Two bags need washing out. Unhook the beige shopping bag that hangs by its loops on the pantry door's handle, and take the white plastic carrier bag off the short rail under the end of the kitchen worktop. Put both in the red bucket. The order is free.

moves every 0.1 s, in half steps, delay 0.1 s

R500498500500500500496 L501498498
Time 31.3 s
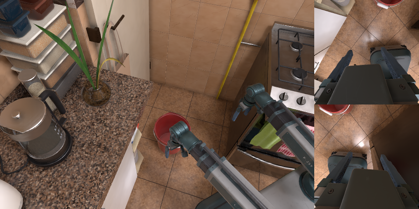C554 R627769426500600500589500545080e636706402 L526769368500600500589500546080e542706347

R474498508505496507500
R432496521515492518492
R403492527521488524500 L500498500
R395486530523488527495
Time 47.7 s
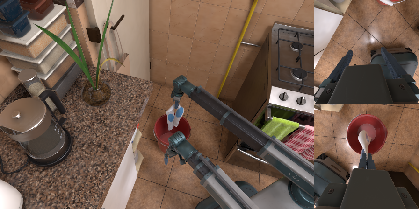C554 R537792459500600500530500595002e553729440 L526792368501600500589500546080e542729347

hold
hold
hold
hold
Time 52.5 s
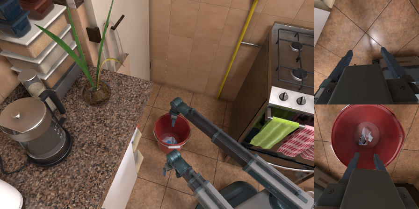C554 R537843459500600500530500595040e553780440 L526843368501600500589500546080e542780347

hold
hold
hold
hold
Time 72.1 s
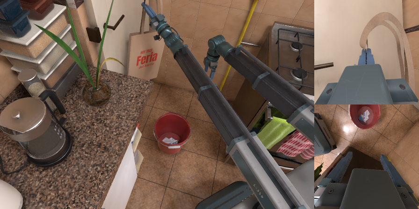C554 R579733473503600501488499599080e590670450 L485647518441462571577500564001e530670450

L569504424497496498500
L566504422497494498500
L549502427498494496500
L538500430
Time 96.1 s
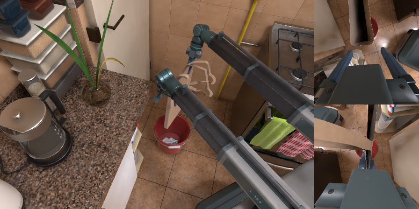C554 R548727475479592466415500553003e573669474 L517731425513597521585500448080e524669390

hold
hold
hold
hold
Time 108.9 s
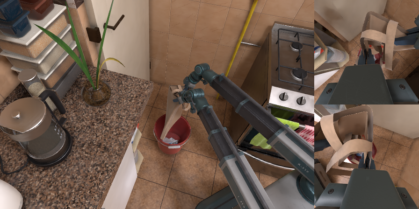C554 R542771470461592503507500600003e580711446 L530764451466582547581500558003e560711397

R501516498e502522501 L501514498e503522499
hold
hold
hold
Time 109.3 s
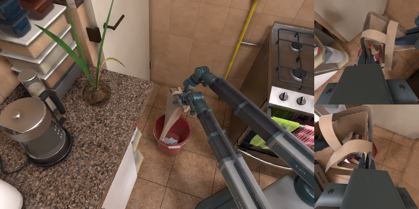C554 R542774470459591503507500600003e581717446 L530768451466581548581500558003e560717396

hold
hold
hold
hold
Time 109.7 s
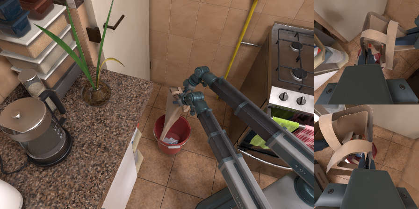C554 R542774470459591503507500600003e581717446 L530768451466581548581500558003e560717396

hold
hold
hold
hold
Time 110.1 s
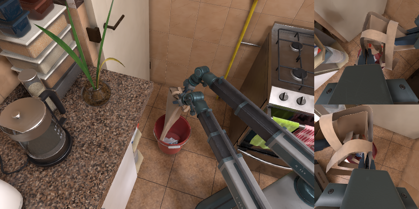C554 R542774470459591503507500600003e581717446 L530768451466581548581500558003e560717396

hold
hold
hold
hold
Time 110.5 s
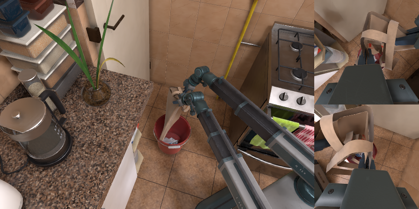C554 R542774470459591503507500600003e581717446 L530768451466581548581500558003e560717396

hold
hold
hold
hold
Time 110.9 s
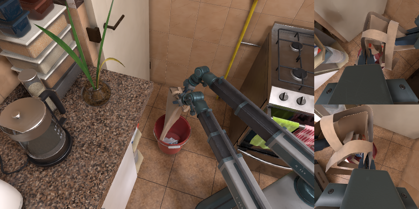C554 R542774470459591503507500600003e581717446 L530768451466581548581500558003e560717396

hold
hold
hold
hold
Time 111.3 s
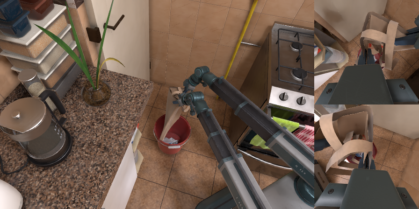C554 R542774470460591503507500600003e581717446 L530768451466581548581500558003e560717396

hold
hold
hold
hold
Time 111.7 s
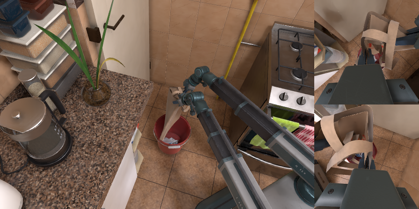C554 R542774470460591503507500600003e581717446 L530768451466581548581500558003e560717396

hold
hold
hold
hold
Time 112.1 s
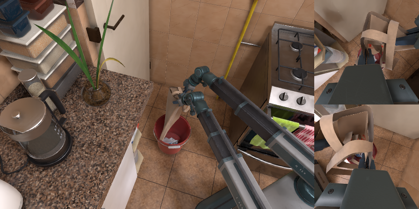C554 R542774470460591503507500600003e581717446 L530768451466581548581500558003e560717396

hold
hold
hold
hold
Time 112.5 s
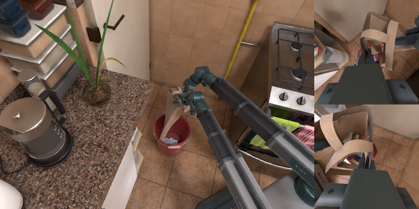C554 R542774470460591503507500600003e581717446 L530768451466581548581500558003e560717396

hold
hold
hold
hold
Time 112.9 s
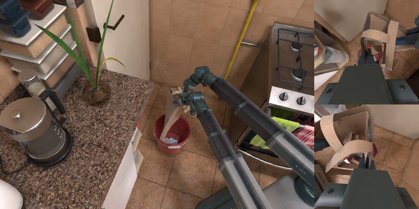C554 R542774470460591503507500600003e581717446 L530768451466581548581500558003e560717396

hold
R513496501 L513496501
R527496502 L525496501
R533496503 L531496502
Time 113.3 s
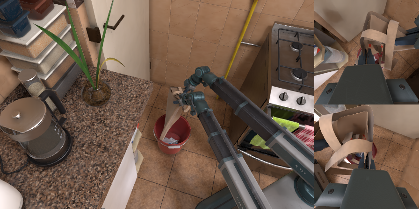C554 R544774470460591503507500600003e581717446 L532768452466581548581500558003e561717396

R531496502 L531496502
R530496501 L531496502
R528496500 L530496501
R518496501 L520496502
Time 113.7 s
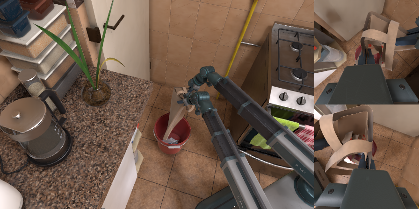C554 R551774470459591503507500600003e589717446 L539768452466581548581500558003e567717397

L507496500
hold
hold
hold
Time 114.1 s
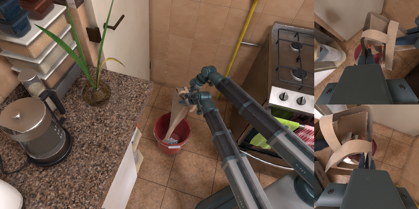C554 R552774471459591503507500600003e589717447 L540768452466581548581500558003e568717397

hold
hold
hold
hold
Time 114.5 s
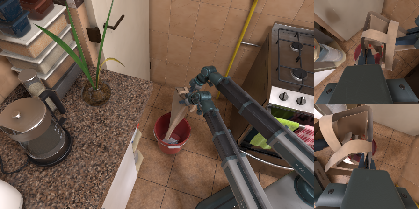C554 R552774471459591503507500600003e589717446 L540768452466581548581500558003e568717397

hold
hold
hold
hold
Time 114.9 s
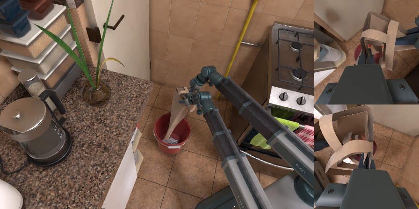C554 R552774471459591503507500600003e589717446 L540768452466581548581500558003e568717397

hold
hold
hold
hold
